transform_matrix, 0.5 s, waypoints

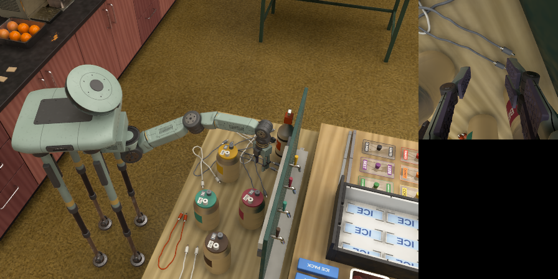R 886 -108 193, -1 -3 -100, 60 -80 2, 50. Base. Camera 635 -1381 1822, 0 67 -75, 100 -4 -4
matrix: 0.797 0.604 -0.007 0.886 0.603 -0.797 -0.031 -0.108 -0.024 0.021 -0.999 0.193; gripper: 0.050
base: 0.000 0.000 0.000

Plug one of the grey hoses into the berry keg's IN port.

matrix: 0.310 0.950 -0.018 0.899 0.946 -0.310 -0.098 -0.117 -0.099 0.013 -0.995 0.142
